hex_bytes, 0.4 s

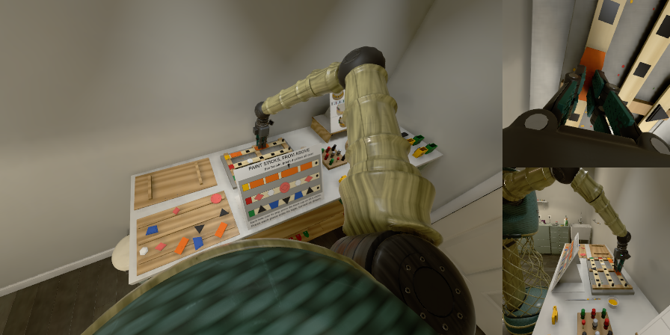R 60 749 818, 0 100 -1, 38 -1 -93, 14. Base. Head -27 50. Camera 819, 0 76 65, 100 0 0

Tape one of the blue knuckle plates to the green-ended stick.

69C8996DA8017FC978DFB800800800800800
